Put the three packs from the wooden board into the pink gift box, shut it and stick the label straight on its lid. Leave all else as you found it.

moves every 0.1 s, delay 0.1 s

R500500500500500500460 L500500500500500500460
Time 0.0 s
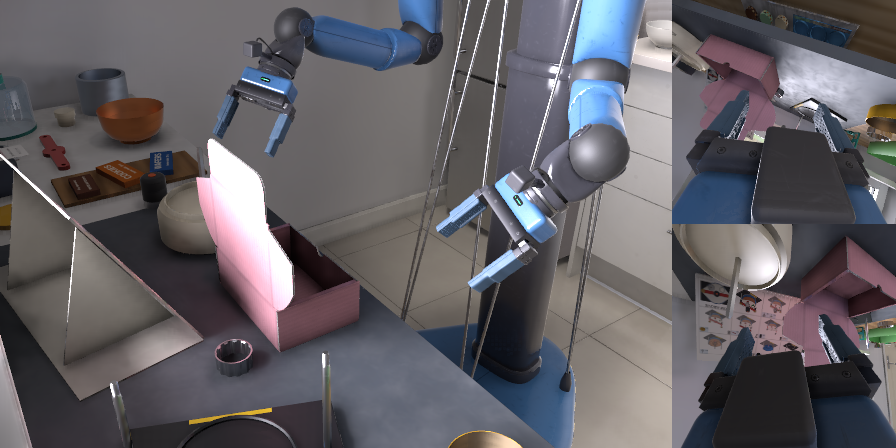C529 R457607514461573444591519463094e542580594 L541622443427568498532532411094e610579520

R498499501502498501460 L500499499498502499460
R496497503504496504460 L499498498495506498460
R491495505508492507500 L497496496490511496500
R486493508513487510460 L496493493484517494460
R481489511517482514460 L495491490479523491460
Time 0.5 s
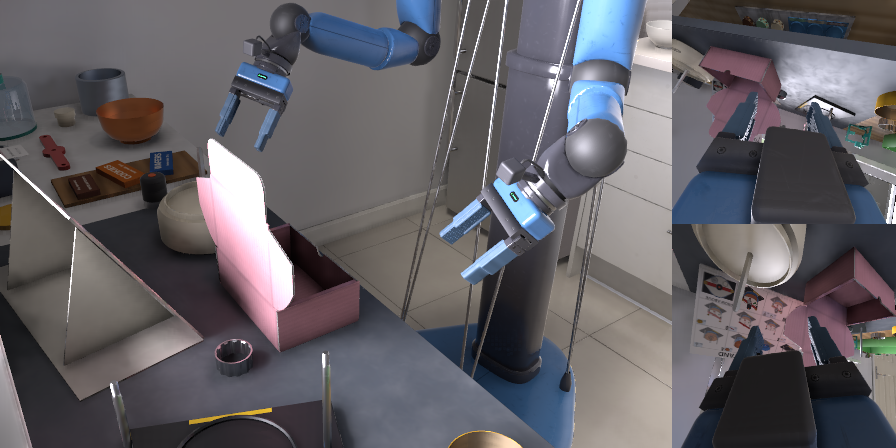C529 R454605516461575447592530474059e541580593 L541621442430572499522520404064e610580518

R477486515522478516460 L493488487475528489460
R474484518525475517463 L492485485473532489460
R473482521526474517500 L492483484472533488472
R474480524527473515500 L492481484472533487500
R475478526529472513500 L492478484473534486500
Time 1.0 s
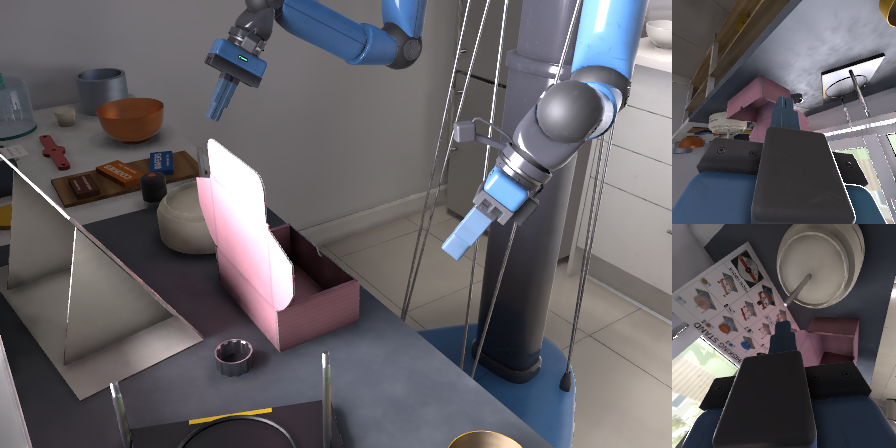C529 R441597526456582463576555533000e531580586 L537613434446584496465473410000e606580507

R477476527529471512500 L492475484474534486500
R478475529529471510500 L491472484475534486500
R480474531529472507500 L490469485475534484500
R483474531529472505500 L490466486475534483500
R486476529526474503500 L489462488477534483500
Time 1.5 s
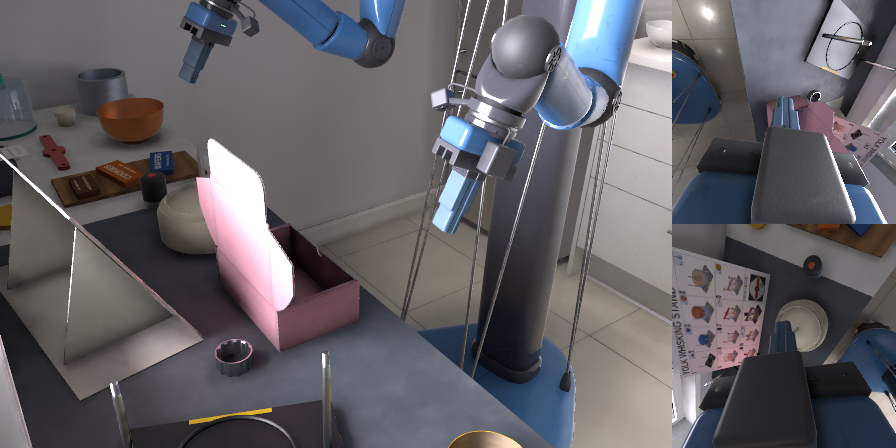C529 R428583541454588486531531590000e516578579 L532598425465592480413461471000e597579495

R490479524521479501500 L489460490478534482500
R493483518516485500500 L490461492480531482500
R495488512511490500500 L492466494484525484500
R498494507506494500500 L494473497488519488500
L496481498492513492500
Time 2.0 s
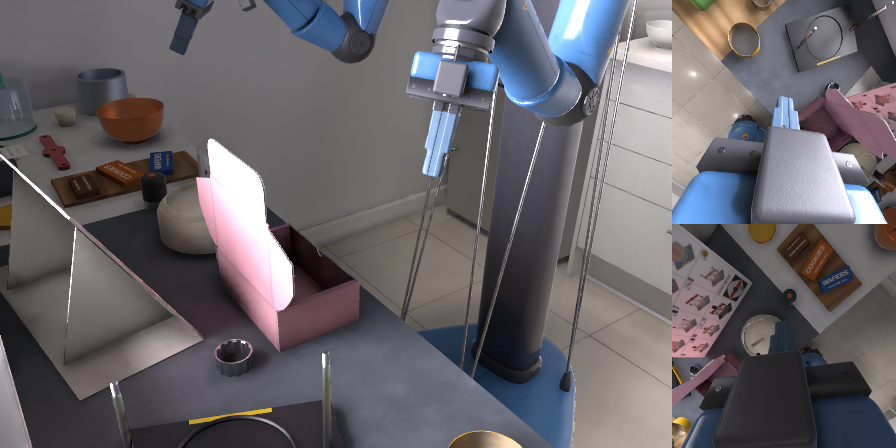C529 R424574552455589499500501600000e506574576 L526577421479590462406492534000e584575486

R500499501 L498490499495507496500
L500496500
hold
hold
hold
B502499499
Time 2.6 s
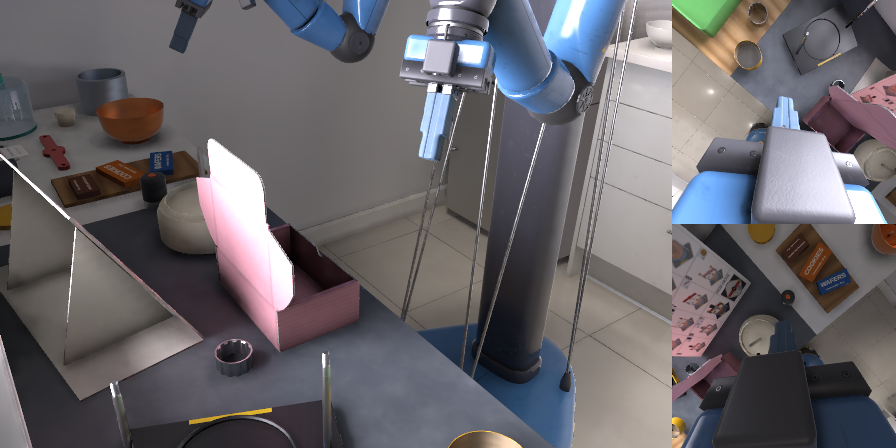C529 R423574552455589499499500600000e505574576 L526574420480589459410500543000e582574485

B506495497
B512490494
B517485491
L495501501500500499500 B522481489
B527477487
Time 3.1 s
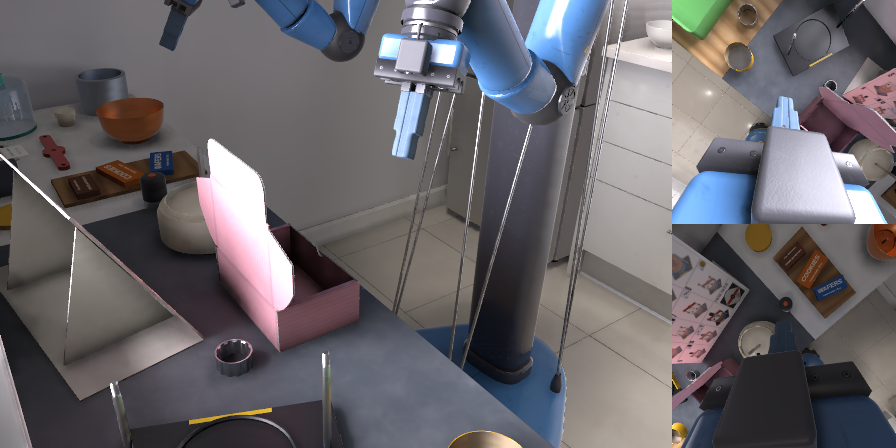C529 R416573556454589500501500600000e500574577 L516573422479589459411499545000e574574485

B530474485
B531473484
B532472484
L501499500 B532472484
B530474485
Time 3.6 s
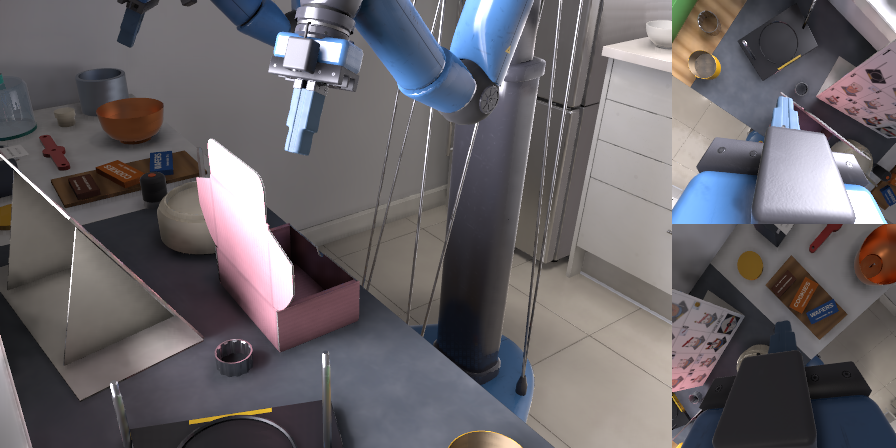C529 R393574566455589503507500600000e479574583 L484574427477589461413500550000e548574486

B528476486
B525479488
B520483490
B515487492
B510492495
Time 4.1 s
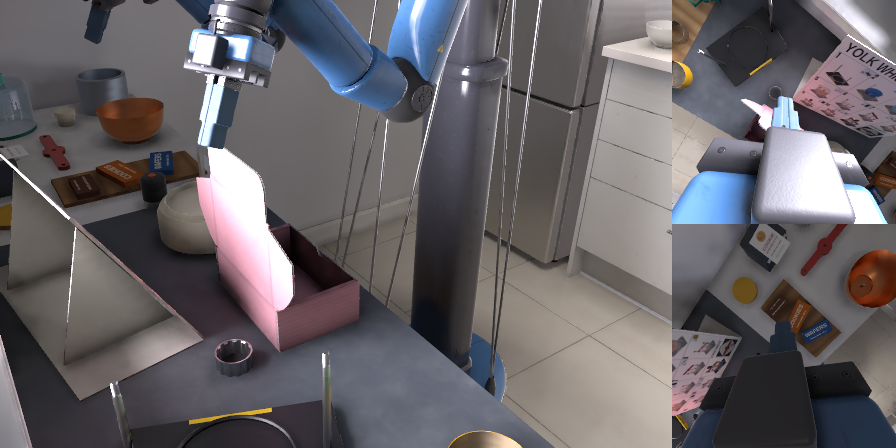C529 R375574576455589505512500599000e461574589 L459574432476589462416500554000e525574488

hold
hold
hold
hold
hold
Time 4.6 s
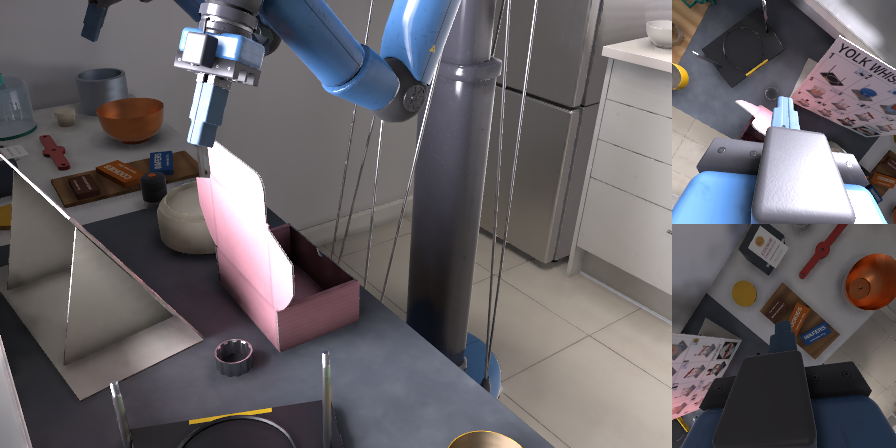C529 R374573577455589505512500599000e458574590 L457574432475589462416500554000e521574489

hold
R499507501500501499540
R501513500500503499540
R503521500500506499540
R504530501499510498540
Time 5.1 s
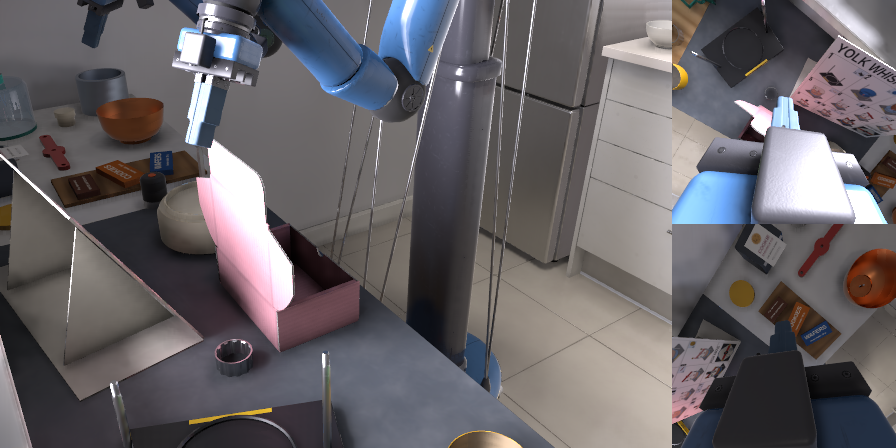C529 R373578577456590507516500599000e459575590 L457574433475589462416500554000e521574489

R504542502499514497540
R504551502499516497540
R506557502499519497540
R508559503498520497529
R508557503499519498500
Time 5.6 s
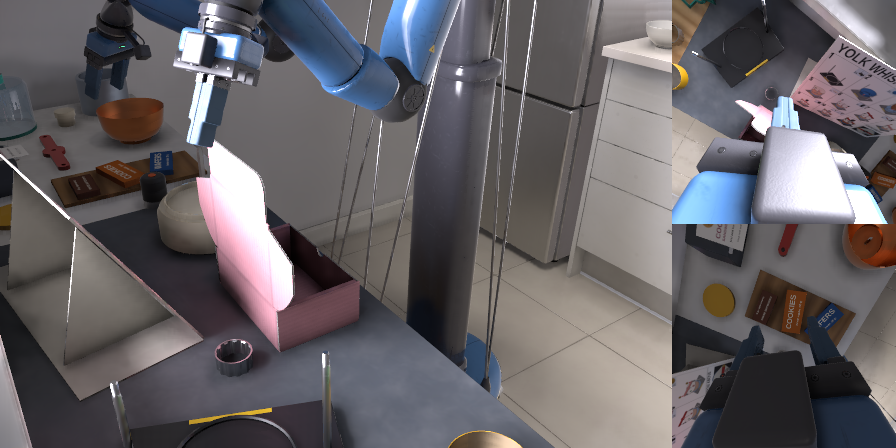C529 R376605578465592517545500589071e467577591 L457574433475589462416500554000e521574489

R508553503499517498500
R506544503499513499500
R504535502499510500500
R503525501499506500500
R502515501500503500500
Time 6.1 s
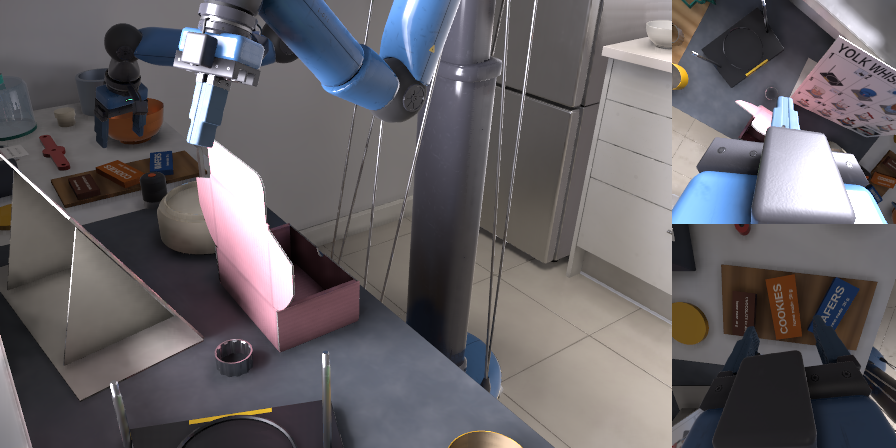C529 R379630579473593524567500574078e470578592 L457574433475589462416500554000e521574489

R501507501
hold
hold
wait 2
R499504501
R497510502
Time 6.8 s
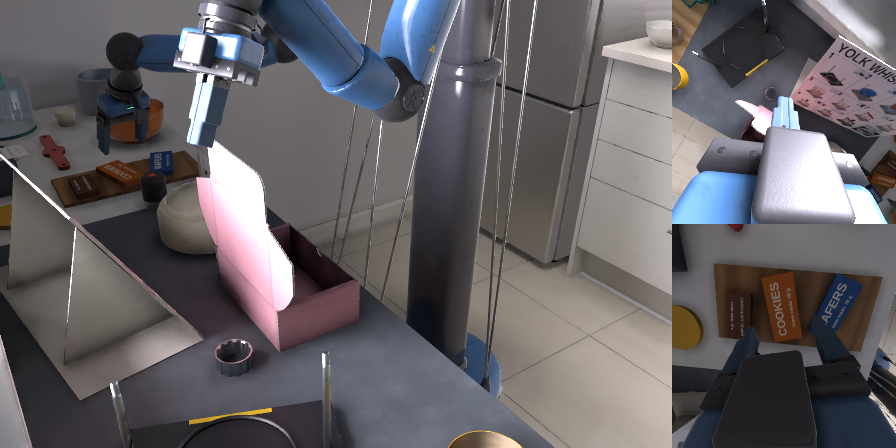C529 R380633580474593525568500573078e471578592 L457574433475589462416500554000e521574489

R494517504
R493522506499499500500
R492525507
R492524506
R494520505
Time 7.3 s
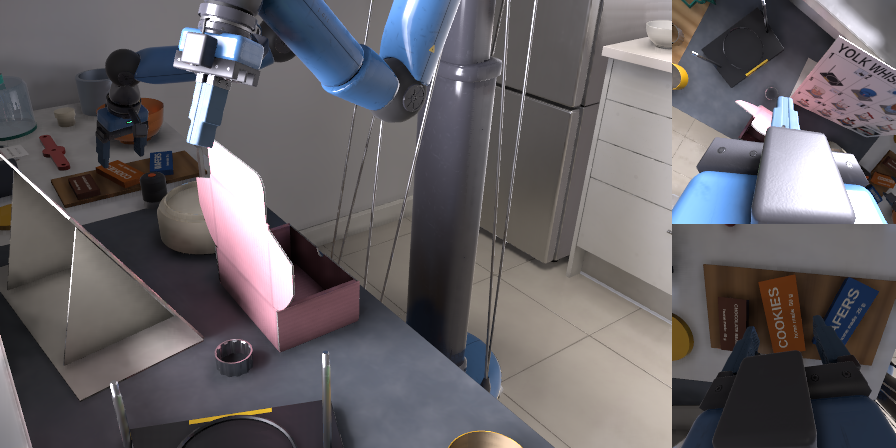C529 R376643582474594524567500574078e468577591 L457574433475589462416500554000e521574489

R496516504
R497511503
R499507502
hold
hold
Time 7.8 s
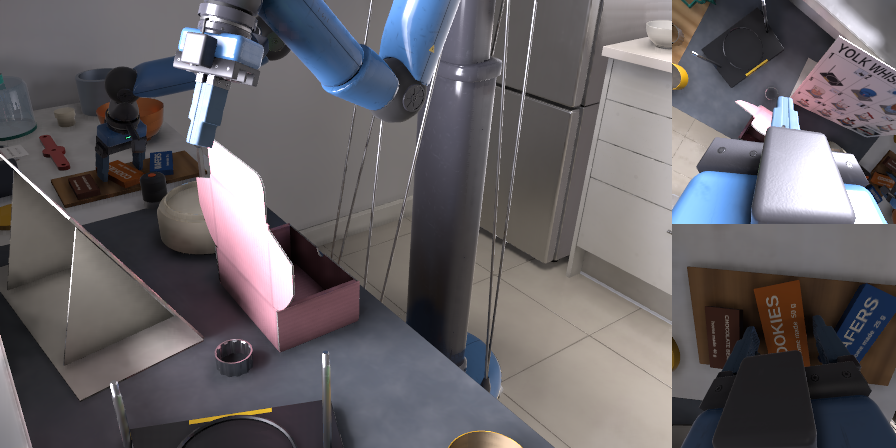C529 R374651584473593524567500574078e464576591 L457574433475589462416500554000e521574489

R500500500500500499469
hold
hold
hold
hold
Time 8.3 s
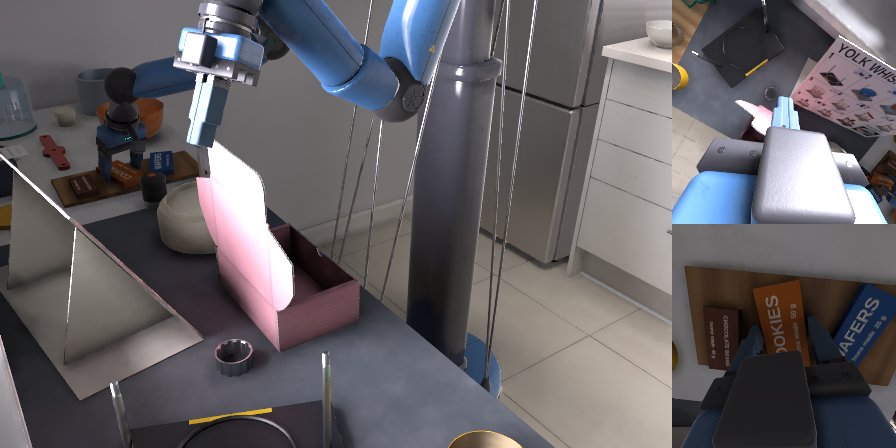C529 R374651584474594524567500574059e464576591 L457574433475589462416500554000e521574489

hold
hold
hold
R500496500
R502491500500499500500
R509486499500497500500
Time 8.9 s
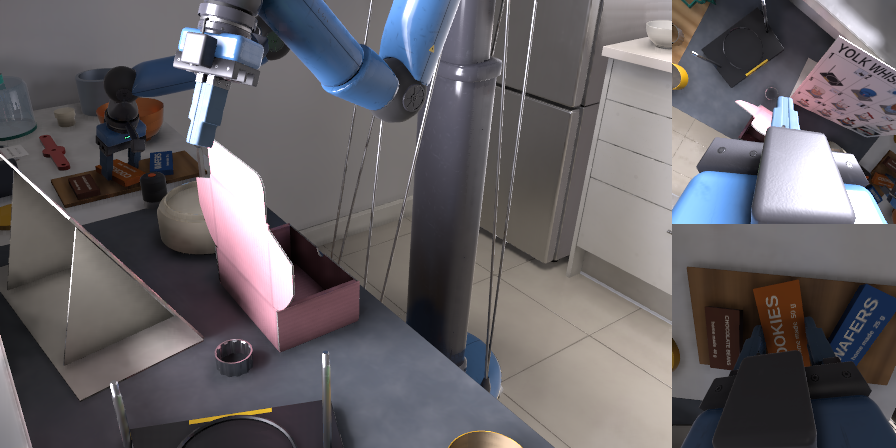C529 R374650584474594523567500574057e464576591 L457574433475589462416500554000e521574489

R517482498500495500500
R526477496499491499500
R535474494499486498500
R545474492499481498500
R552475489499477497500
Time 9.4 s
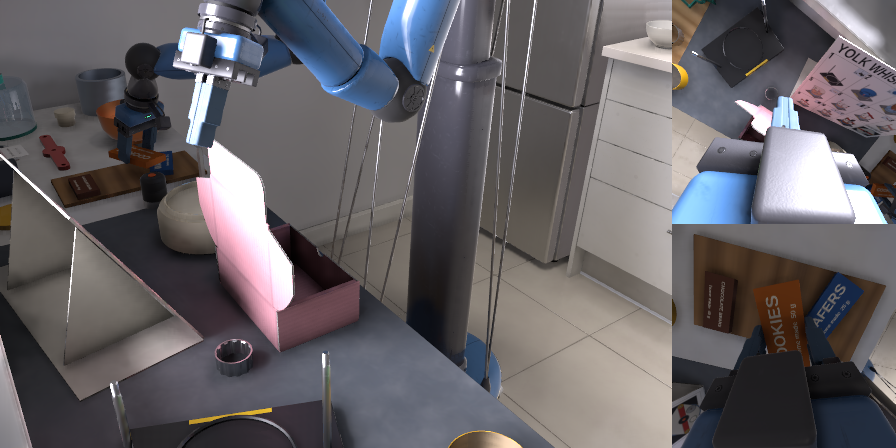C529 R388638582472594517552500585057e478580595 L457574433475589462416500554000e521574489

R556478486499472496500
R557480483499468496500
R556482480499466497500
R554484477500465497500
R553486473500464497500
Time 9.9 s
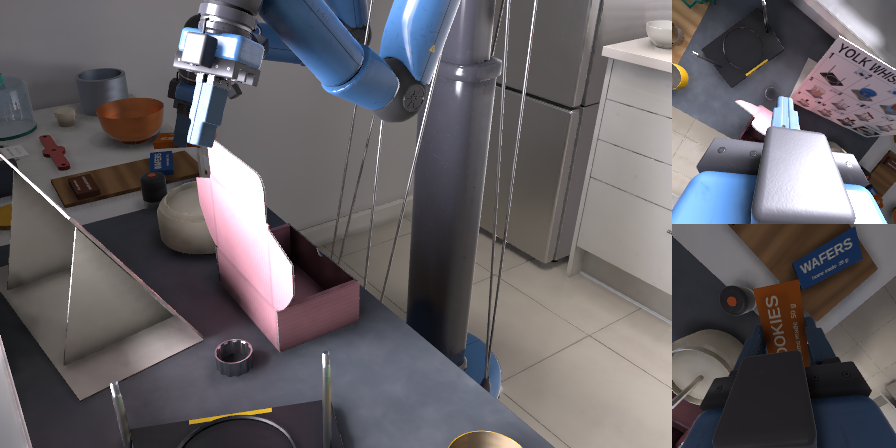C529 R418626573472596500498500600057e505579605 L457574433475589462416500554000e521574489

R550487470500463498500
R546488466500462499500
R543489463499462499500
R540490461499462499500
R537491458499462499500
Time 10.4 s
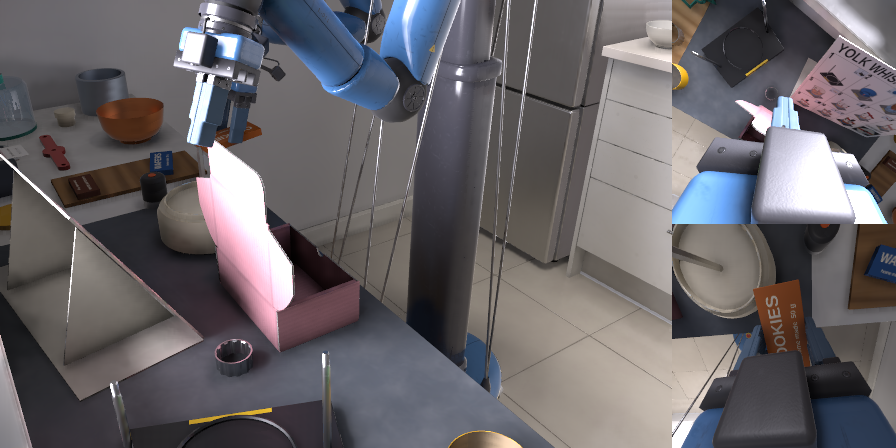C529 R444619556480597483433500575057e514575619 L457574433475589462416500554000e521574489

R533491453498462500500
R530492450498462500500
R527493447498462500500
R525494444497463500500
R521494441496464499500
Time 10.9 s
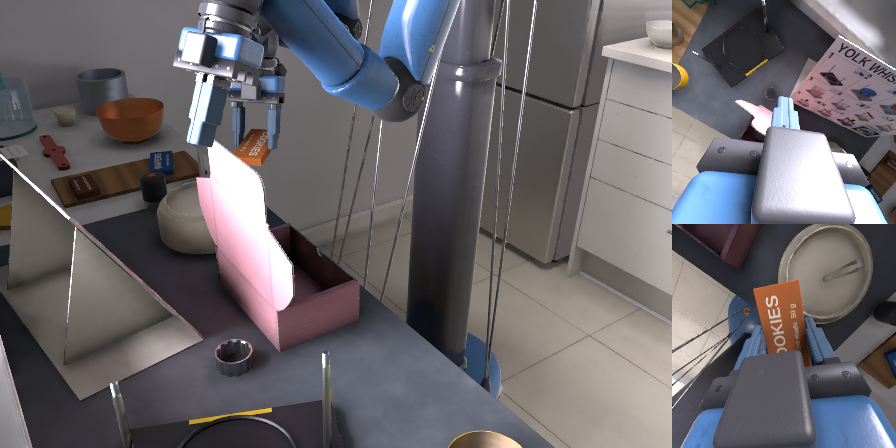C529 R461615529496596472401500512057e500578617 L457574433475589462416500554000e521574489

R517495440496466499500
R513496440497470499500
R510496442497474499500
R507496450497480499500
R504498461497485499500
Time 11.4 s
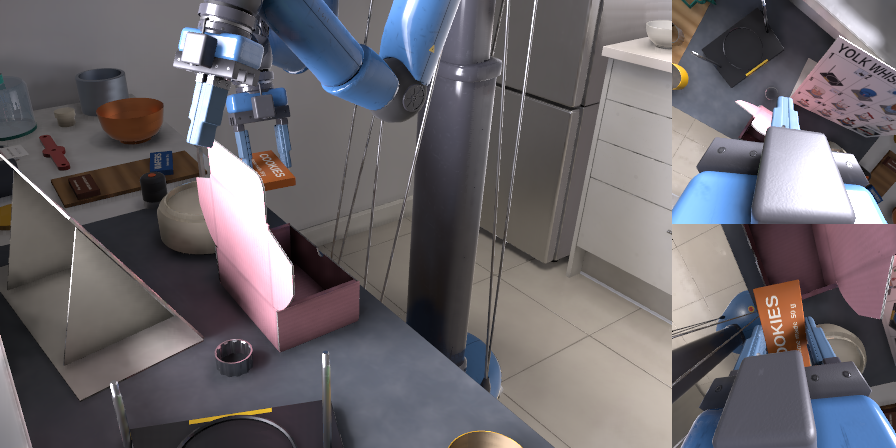C529 R469613498515594469410500457057e487580591 L457574432475589462416500554000e521574489

R503499472498491499500
R501499482499495499500
R500498492
R500499498
R500500500
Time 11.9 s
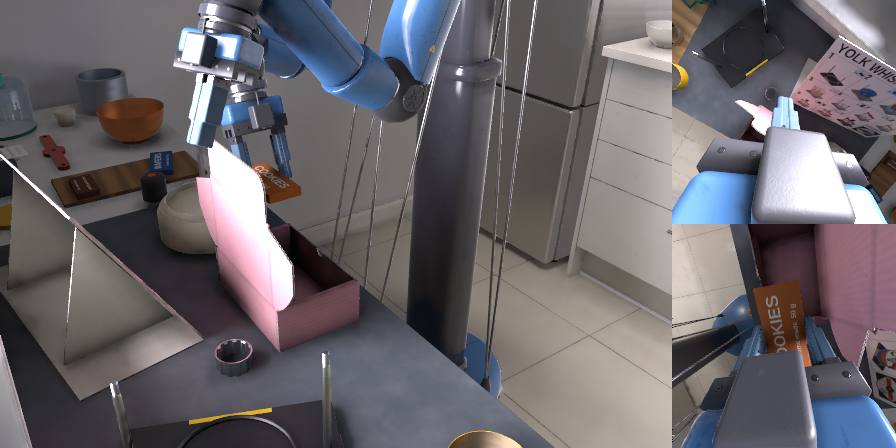C529 R471612487520593470416501446057e483578578 L457574432475589462416500554000e521574489

hold
R500500499
R501503496
R503507491
R505513484500500501500
R506519477
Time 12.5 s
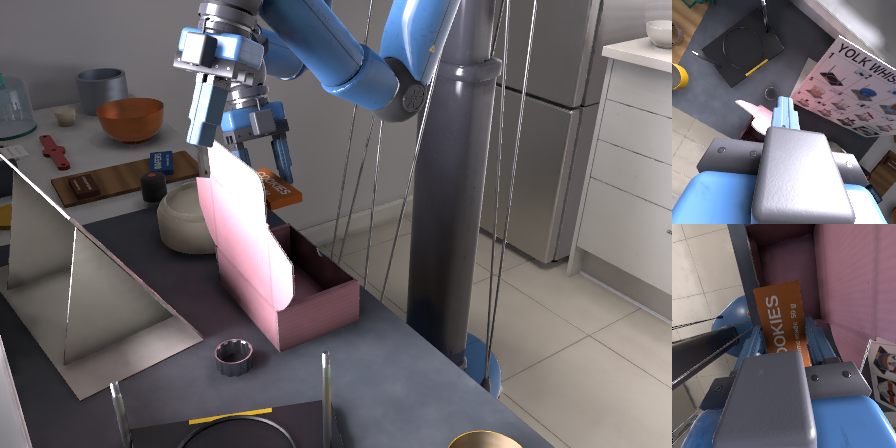C529 R471615484520593470416500446057e483578577 L457574433475589462416500554000e521574489

R508525471
R509528468
R508530471
R507532475500500501500
R505534482
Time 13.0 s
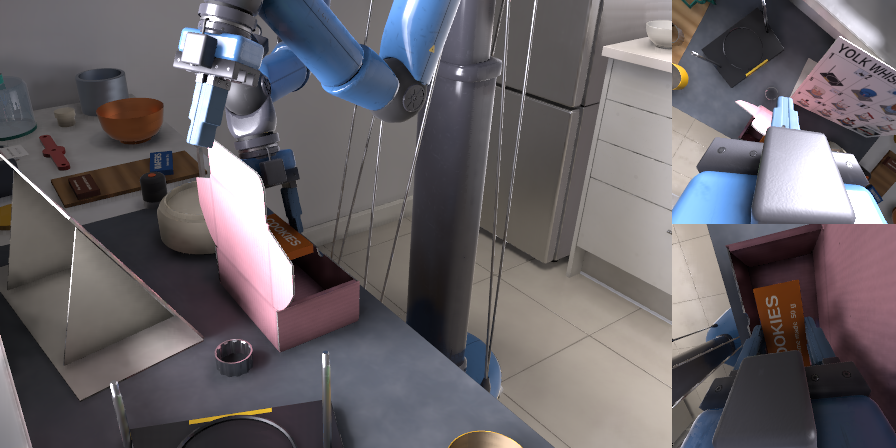C529 R476630469520593470416500446057e482574566 L457574432475589462416500554000e521574489

R504535489
R502533495
R501530498
R500523499
R500517500
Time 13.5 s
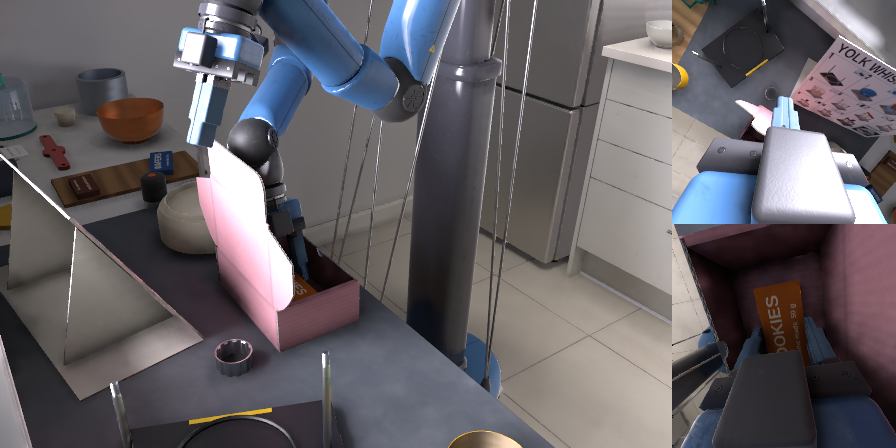C529 R478648464519594470416500445057e482570557 L457574433475589462416500554000e521574489

R500510500
R500505500500500500513
hold
R500500501
hold
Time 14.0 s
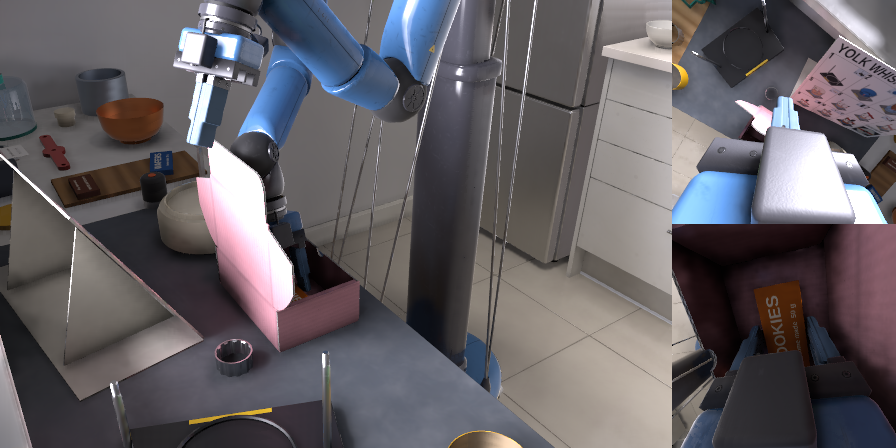C529 R477652464519594470416500446069e481569554 L457574432475589462416500554000e521574489

hold
hold
R501495500
R501489500
R501482501
R501476503
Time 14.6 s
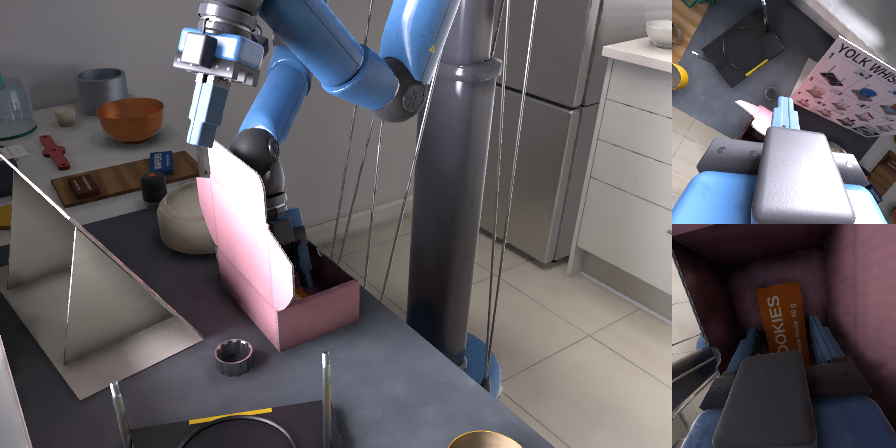C529 R478650464519594470416500446070e481569556 L457574432475589462416500554000e521574489

R500470508500503500500
R499466516501506500503
R497466526503511501500
R494468535504517501500
R491474545504524501500
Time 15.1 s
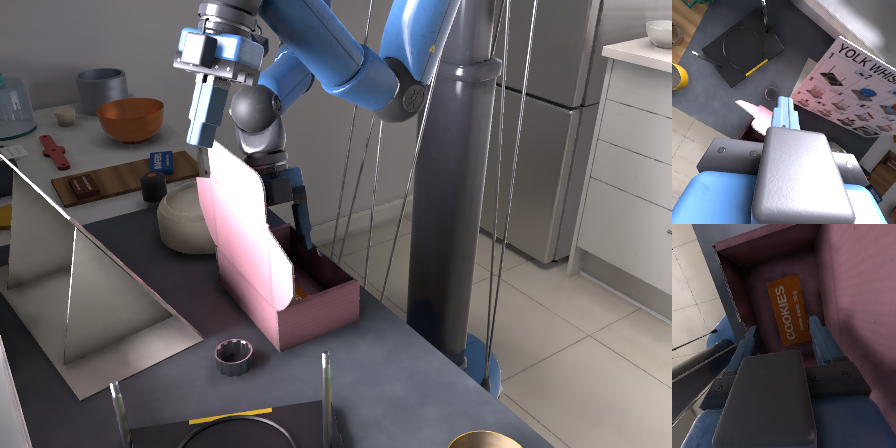C529 R477634471515594470411500454070e484575567 L457574432475589462416500554000e521574489

R488479552505530501500
R485484554505534500500
R481489553505537500500
R479492552505538500500
R478494550504539499500
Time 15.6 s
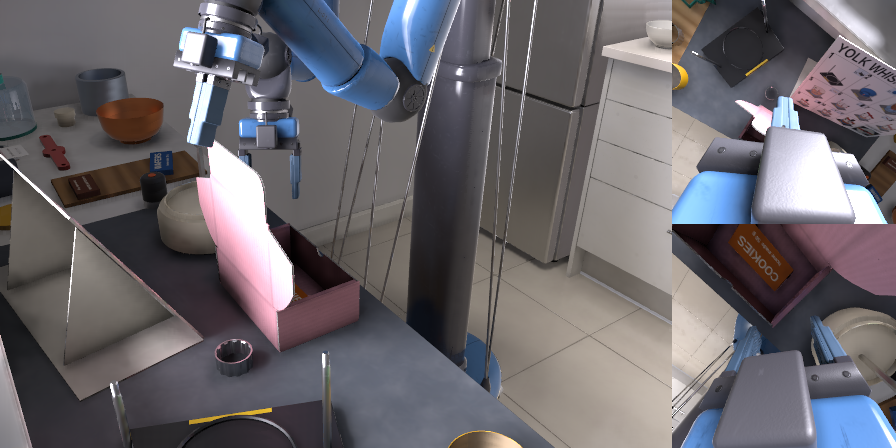C529 R469622498498597474400501510073e488580590 L457574433475589462416500554000e521574489

R476496548503539499500
R475498547503538499500
R473499546502539500500
R472500544501539501500
R471501543500539501500
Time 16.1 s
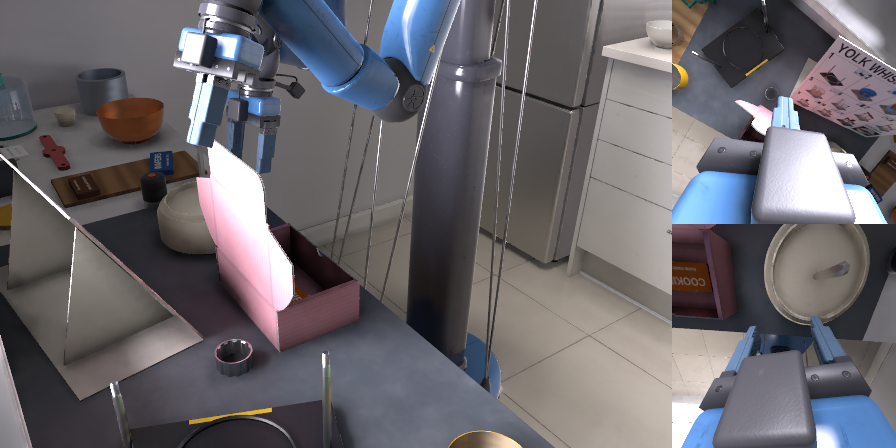C529 R456620524485598485433500574073e493580606 L457574433475589462416500554000e521574489

R470502543500539502500
R468504542500539502500
R467505542501538503500
R466505541501538504500
R465506540501539505500
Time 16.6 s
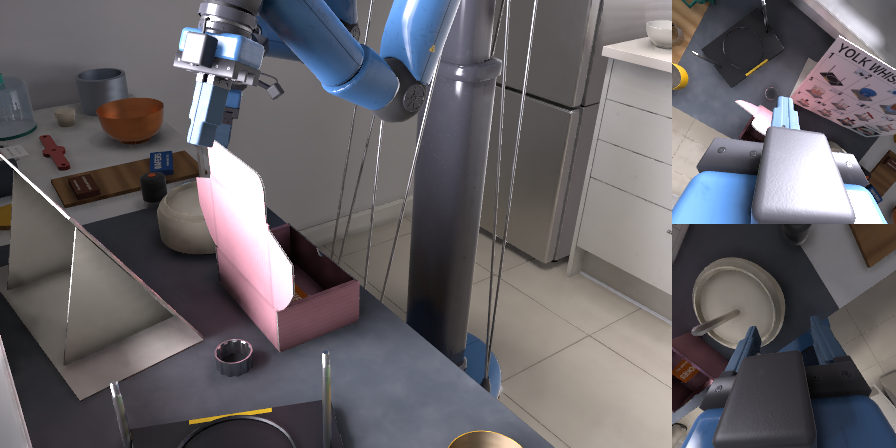C529 R439621548477597500499500600073e499579611 L457574433475589462416500554000e521574489

R463507541503539505500
R462508541504538505500
R460510541504537506500
R459511541505537505500
R460513541506535505500
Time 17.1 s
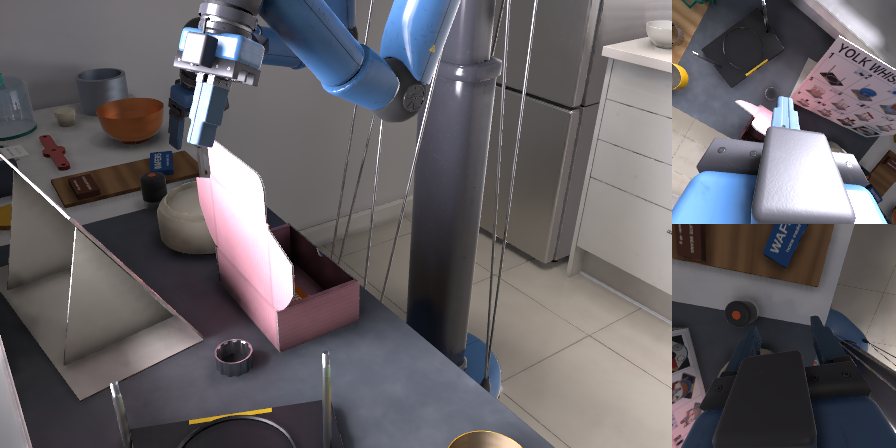C529 R418626570476595522566500575073e497580603 L457574433475589462416500554000e521574489

R461514539506531504500
R466513534505525503500
R473510527504519503500
R481508520503512502500
R488506513502507501500
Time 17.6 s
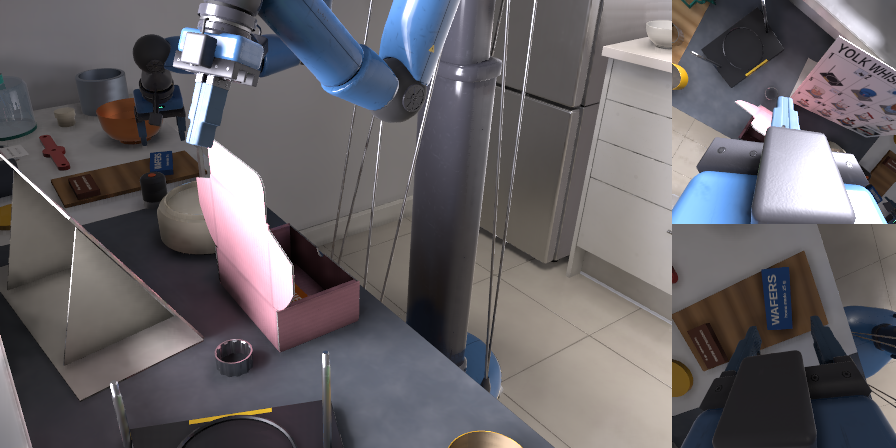C529 R399632589487591540595500531073e481580595 L457574433475589462416500554000e521574489

R494503506
hold
hold
R499503502500500500500
R498509505500501500500
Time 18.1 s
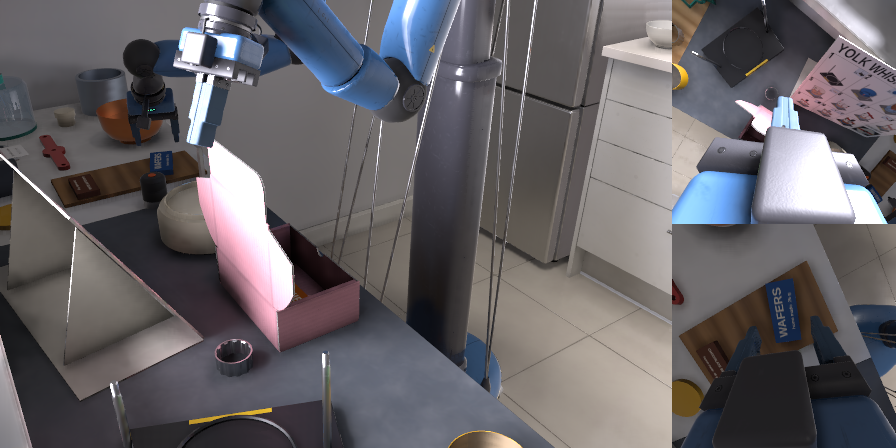C529 R396634592489590543597500525073e478579594 L457574433475589462416500554000e521574489

R497516509500502500500
R495521512
R495523513500501500500
R496522512
R498519510499501501500
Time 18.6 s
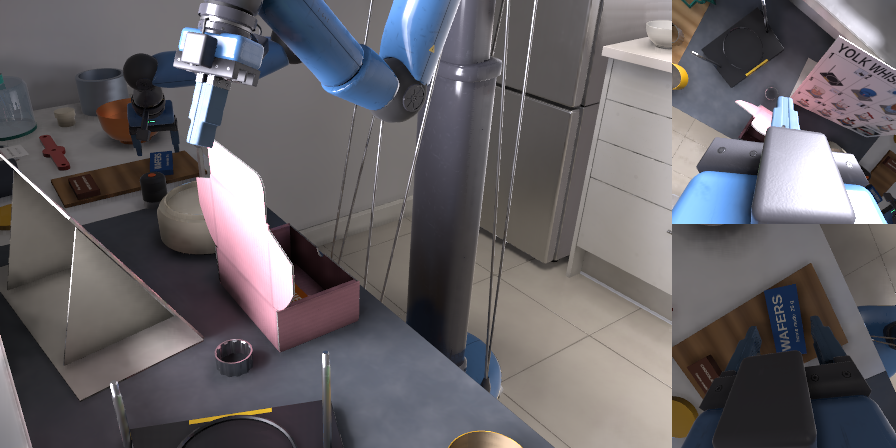C529 R394644597490590543597500523073e475579594 L457574433475589462416500554000e521574489

R499515508
R499511505500500500500
R499506503
hold
R500501501
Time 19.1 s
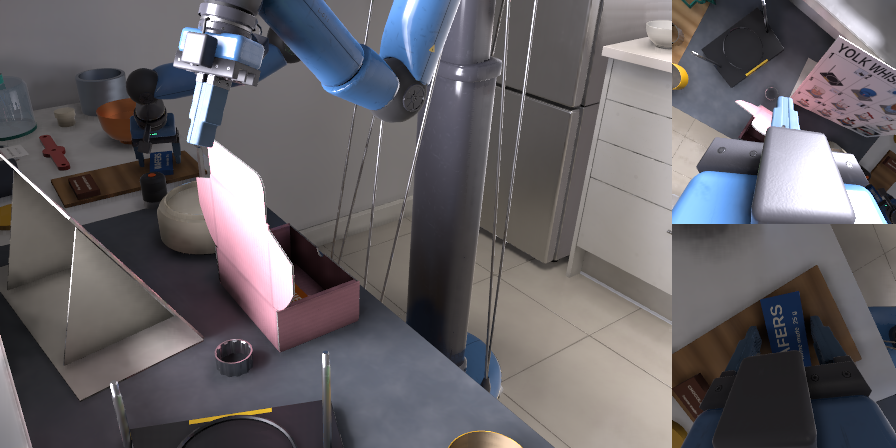C529 R393651601491590543598500522073e474579594 L457574433475589462416500554000e521574489

R500500500500500500469
hold
hold
hold
hold
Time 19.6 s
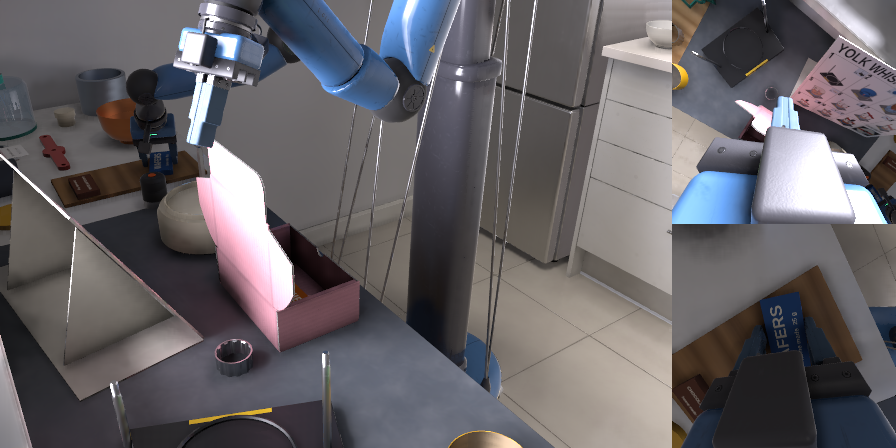C529 R393651601491590543598500522052e474579594 L457574433475589462416500554000e521574489

hold
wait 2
R501496500
R502492500500499500500
R507487498500495500500
R513482495500491500500
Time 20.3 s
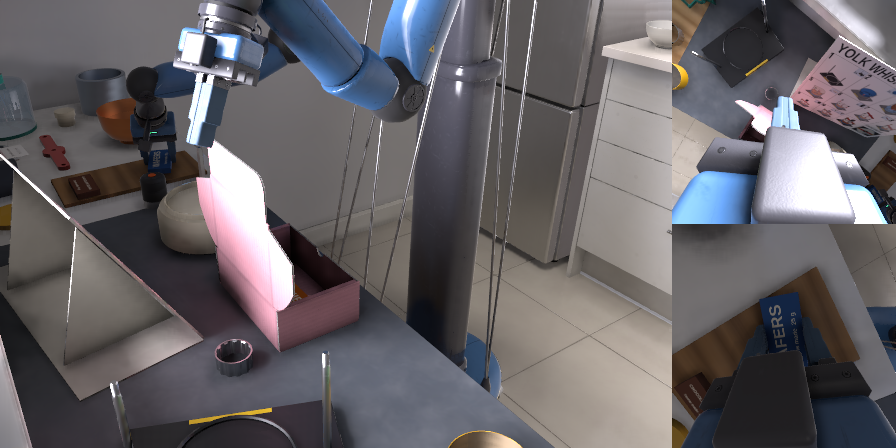C529 R393650601490590543597500522050e475579595 L457574433475589462416500554000e521574489

R521478492499485500500
R527475488499479500500
R533475483499473499500
R537477478499468499500
R538480474499465499500
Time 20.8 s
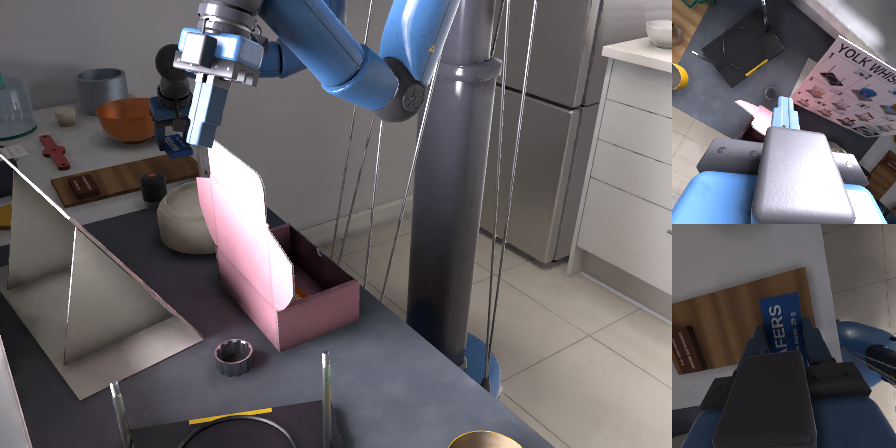C529 R405637595477591536584500553050e494580600 L457574432475589462416500554000e521574489

R538483470499463499500
R537486468499463499500
R535487467499462498500
R534488465499462498500
R533488463499463499500
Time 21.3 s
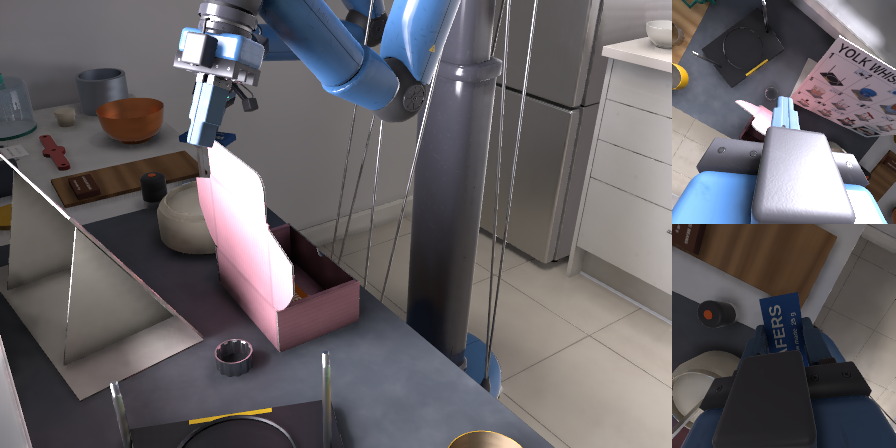C529 R426628579462591512531500595050e516575615 L457574433475589462416500554000e521574489

R531489461500463499500
R531490460500462499500
R530490459499462499500
R529490457499462499500
R528491456499462500500
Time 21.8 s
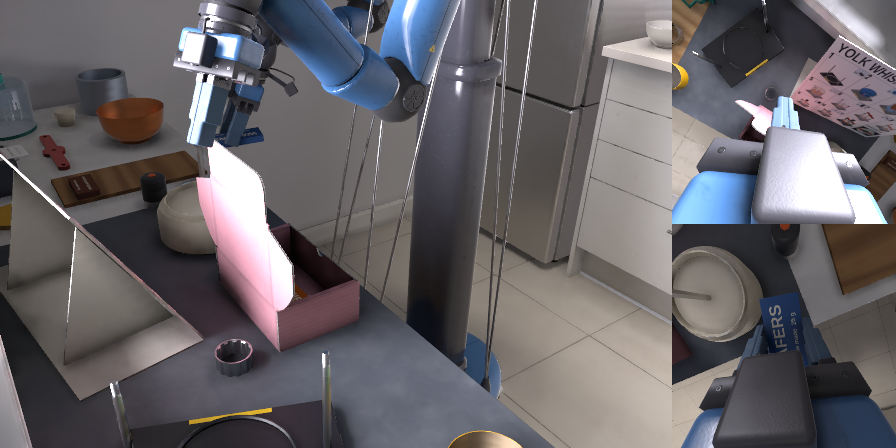C529 R443621559464592485461500592050e515571629 L457574433475589462416500554000e521574489

R526490454499463500500
R525491453499463499500
R524492452499462499500
R522492450499462500500
R520492448499463500500
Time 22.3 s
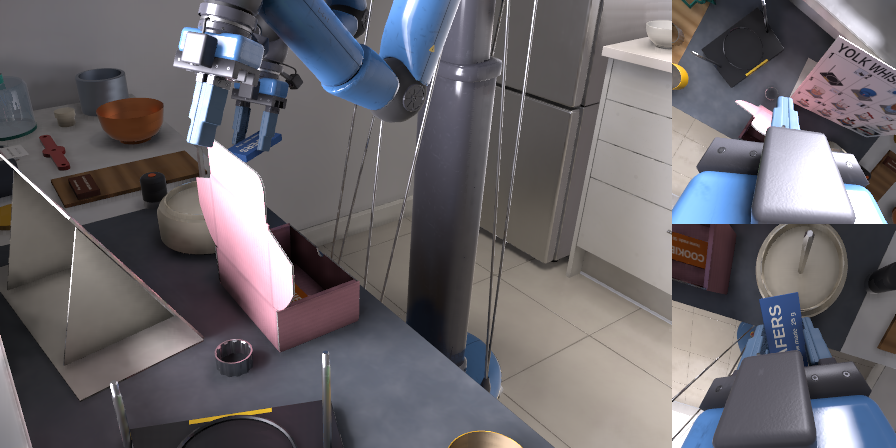C529 R458616534482592464410500544050e504575626 L457574433475589462416500554000e521574489

R518492446499463499500
R516493444498463499500
R513495445498465499500
R509496448498468499500
R506497455498475500500
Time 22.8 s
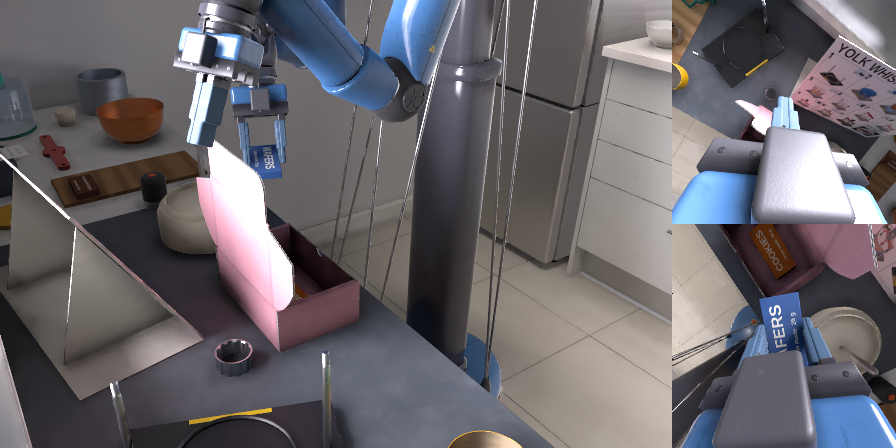C529 R468613505510591459403500477050e491580600 L457574433475589462416500554000e521574489

R504498463499481500500
R502499474499487499500
R500499484499492499500
R500500492
R500500498
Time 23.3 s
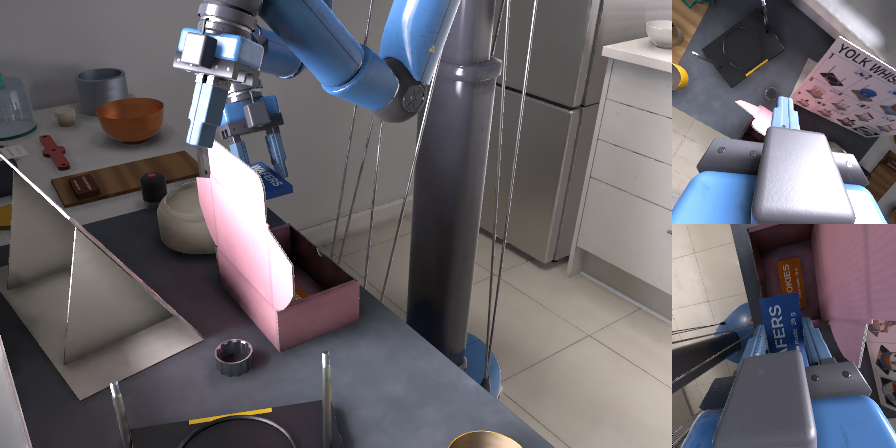C529 R470612487524590463416501446050e483579581 L457574432475589462416500554000e521574489

hold
hold
R501503496
R503507492
R505512485500500501500
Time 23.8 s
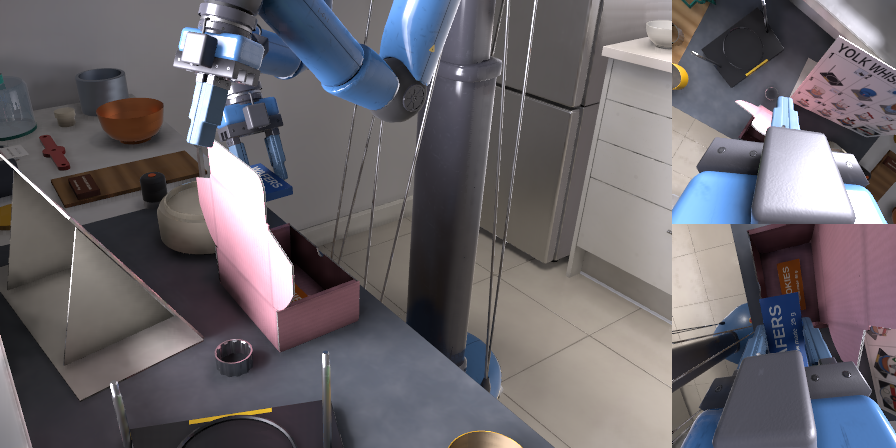C529 R470613486525590463416501446050e483578580 L457574433475589462416500554000e521574489

R507517480
R509522474
R511526470
R511528471
R509529474
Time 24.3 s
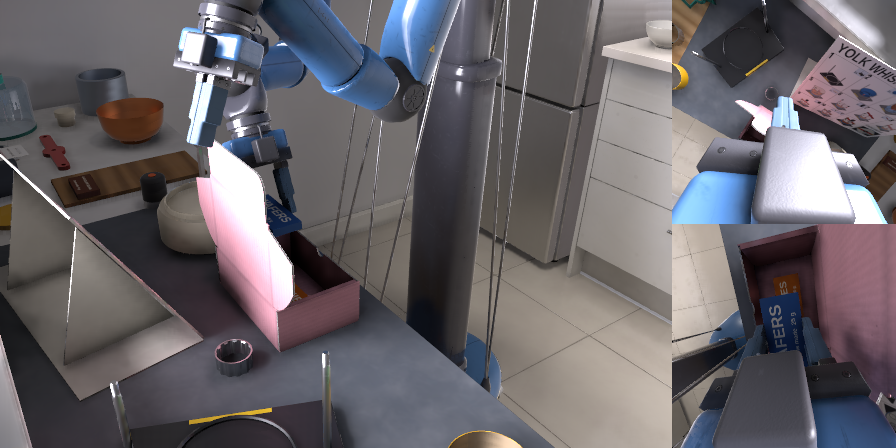C529 R474624474524590464416500445050e482576572 L457574433475589462416500554000e521574489

R507531480
R505532487
R503530493
R501526497
R501521499
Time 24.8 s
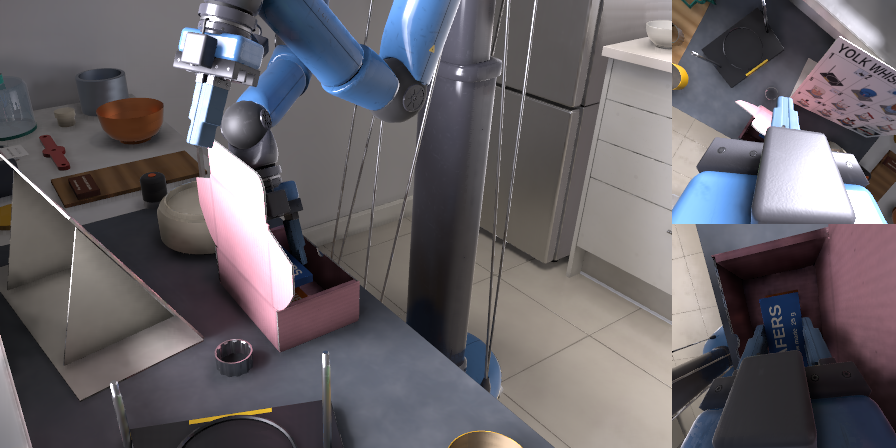C529 R478641464524590464416500445050e481572562 L457574432475589462416500554000e521574489

R500515500
R500509501
R500504500500500501513
hold
R500500500
